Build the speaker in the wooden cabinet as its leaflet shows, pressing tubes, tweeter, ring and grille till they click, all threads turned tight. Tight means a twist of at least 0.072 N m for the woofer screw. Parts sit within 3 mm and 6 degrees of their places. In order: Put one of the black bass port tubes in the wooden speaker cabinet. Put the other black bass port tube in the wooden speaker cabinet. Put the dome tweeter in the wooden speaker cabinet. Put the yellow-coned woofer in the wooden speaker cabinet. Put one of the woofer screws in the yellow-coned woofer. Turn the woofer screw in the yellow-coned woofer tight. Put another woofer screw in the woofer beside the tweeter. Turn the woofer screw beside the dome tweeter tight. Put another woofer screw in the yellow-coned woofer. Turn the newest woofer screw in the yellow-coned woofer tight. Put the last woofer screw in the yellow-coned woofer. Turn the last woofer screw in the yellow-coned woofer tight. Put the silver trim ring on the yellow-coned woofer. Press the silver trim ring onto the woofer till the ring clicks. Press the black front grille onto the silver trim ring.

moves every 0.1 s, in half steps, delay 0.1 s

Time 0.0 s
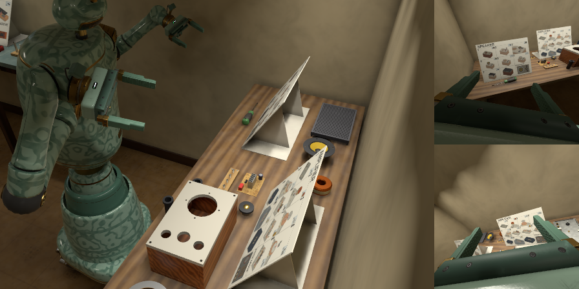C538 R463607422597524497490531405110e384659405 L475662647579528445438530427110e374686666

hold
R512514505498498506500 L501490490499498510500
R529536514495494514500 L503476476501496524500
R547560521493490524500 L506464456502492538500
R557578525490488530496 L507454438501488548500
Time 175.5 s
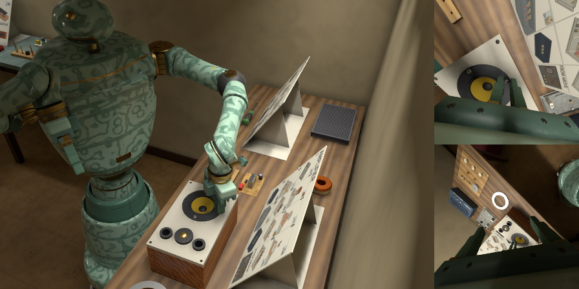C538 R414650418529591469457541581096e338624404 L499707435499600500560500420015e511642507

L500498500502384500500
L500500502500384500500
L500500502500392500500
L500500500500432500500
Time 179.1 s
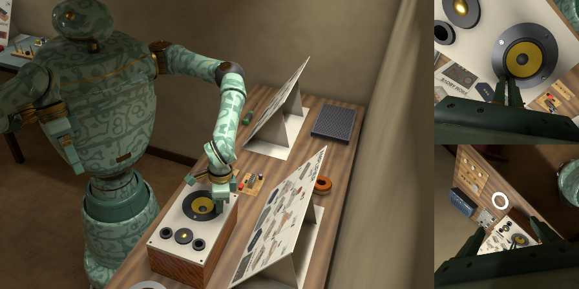C538 R414650418529591469457541581096e338624404 L499707435499600500520500598008e509633505

L500498498498616498500
L500498498498608498500
L500498498498568500500
L498498498500516500510
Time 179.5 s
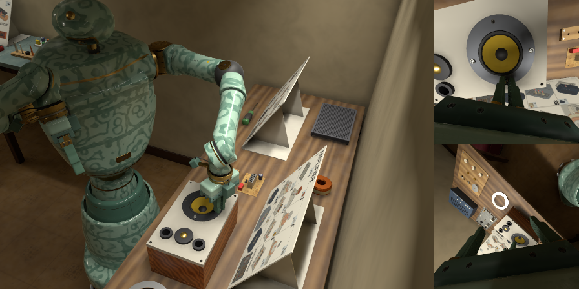C538 R414650419529591469457541581096e338624404 L499707435499600500580501560008e509632505

L498498498500454500507
L500498498500406500500
L500500502500388500500
L500498502500386500500
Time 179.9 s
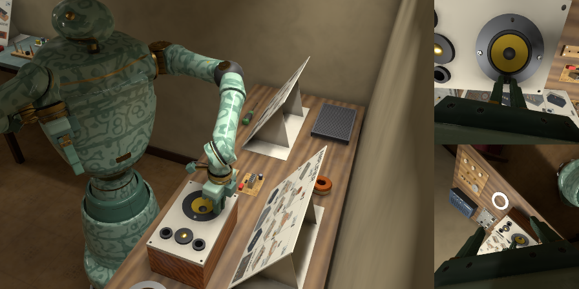C538 R414650418529591469457541581096e338624404 L499707435499600500535500594015e509632505

L500498502500386502500
L500500500500384502500
L500500500500384500500
L500498502502386500500
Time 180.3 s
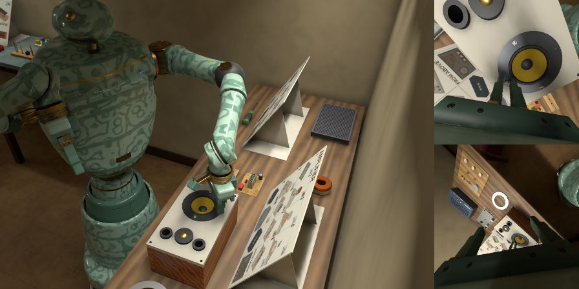C538 R414650418529591469457541581096e338624404 L499707435499600500450500587015e509634505

L500498502502386502500
L500500500500384500500
L500500502500384500500
L500498502500386500500
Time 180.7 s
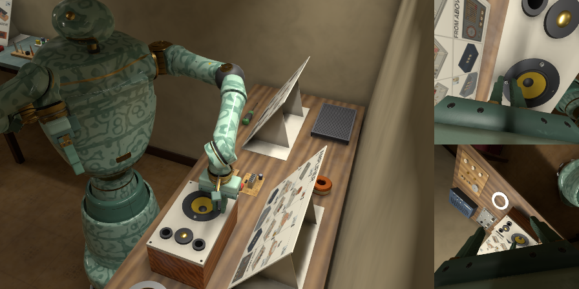C538 R414650418529591469457541581096e338624404 L499707435499600500401499517015e510635506

L500498502500386500500
L498500502502386500500
L500500500502386502500
L500498500500384502500
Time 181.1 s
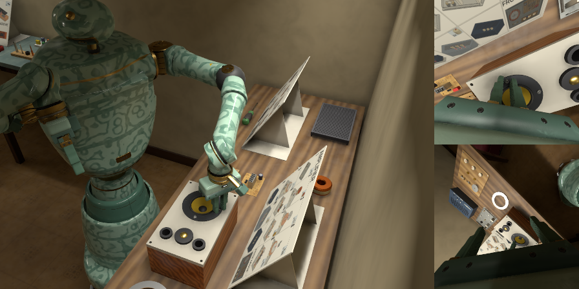C538 R414650418529591469457541581096e338624404 L499707435499600500424499435015e510637506

L500498502500384500500
L498500502502386500500
L498500500502386500500
L500498500502394500500
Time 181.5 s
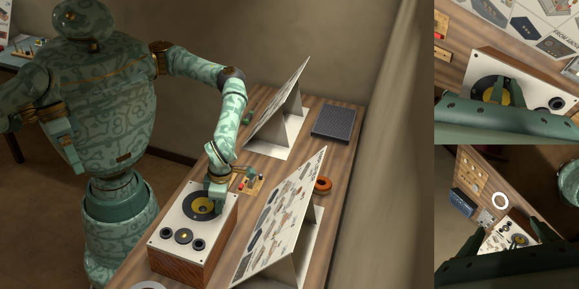C538 R414650418529591469457541581096e338624404 L499707435499600500501500400015e511639506

L500498502500434500500
hold
L500500502500498500500
L500500500500500500500
